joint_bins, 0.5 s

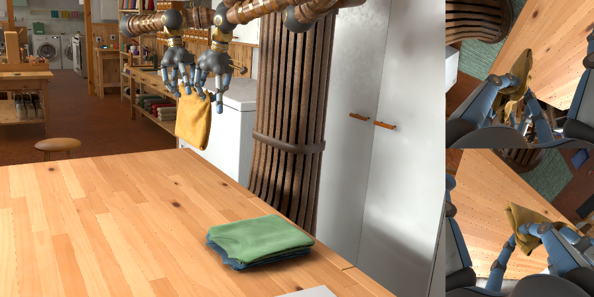R joints 33 81 -89 129 84 -82 21, 469 33 1147, -3 24 -97, 27 94 22, 195, tips 0 -142 158, 12 -1 176, 0 120 173, -12 1 175. L joints 69 105 -101 143 93 -55 -35, 446 194 1157, 4 -28 -96, 29 92 -25, 195, tips 0 151 152, 13 -1 178, 0 -121 173, -10 1 176. Torso joints 473. Base. Camera 1271 1567 1440, -52 -80 -28, -84 54 3

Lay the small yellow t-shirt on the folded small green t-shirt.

128 128 128 128 128 128 128 255 128 128 128 128 128 128 128 128 128 128 128 128 128 128 128 128 128 128 128 255 128 128 128 128 128 128 128 128 128 128 128 128 128 129 140 128
